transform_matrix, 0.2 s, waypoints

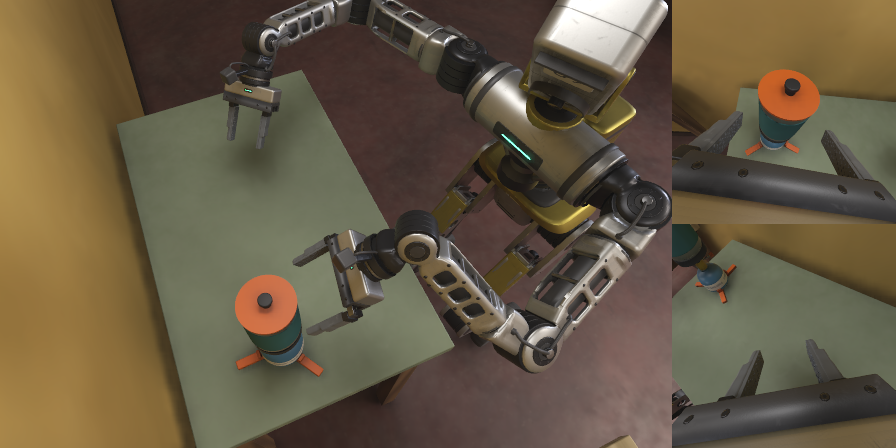R 500 -393 176, 53 37 -76, 58 -82 0, 60. L 596 20 261, 73 -29 -62, -37 -93 1, 110. Base. Camera 711 265 961, -28 -41 -87, -82 57 0
right matrix: 0.624 0.577 0.527 0.500 0.441 -0.817 0.372 -0.393 0.645 0.001 -0.764 0.176; gripper: 0.060
left matrix: 0.581 -0.369 0.725 0.596 -0.224 -0.929 -0.294 0.020 0.782 0.008 -0.623 0.261; gripper: 0.110
base: 0.000 0.000 0.000

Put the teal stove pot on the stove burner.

right matrix: 0.624 0.577 0.527 0.501 0.441 -0.817 0.371 -0.394 0.645 0.001 -0.765 0.176
left matrix: 0.586 -0.374 0.719 0.558 -0.231 -0.927 -0.294 0.034 0.777 0.006 -0.630 0.271
